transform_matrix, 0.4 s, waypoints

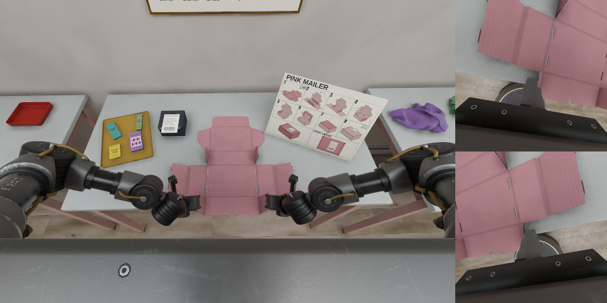R 355 -175 68, 39 15 -91, 0 -99 -16, 0. L 353 139 67, 39 -14 -91, 1 -99 16, 0. Base. Head 0 59. Camera 117 0 829, 52 0 -86, 0 -100 0
right matrix: 0.921 -0.002 0.390 0.355 -0.066 -0.986 0.150 -0.175 0.384 -0.164 -0.908 0.068; gripper: 0.000
left matrix: 0.919 0.013 0.393 0.353 0.075 -0.987 -0.143 0.139 0.386 0.161 -0.908 0.067; gripper: 0.000
base: 0.000 0.000 0.000
head: -0.001 1.029

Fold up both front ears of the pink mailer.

right matrix: 0.929 0.005 0.369 0.356 -0.151 -0.908 0.392 -0.119 0.337 -0.420 -0.843 0.068; gripper: 0.001
left matrix: 0.928 0.005 0.372 0.355 0.159 -0.909 -0.384 0.082 0.337 0.416 -0.845 0.068
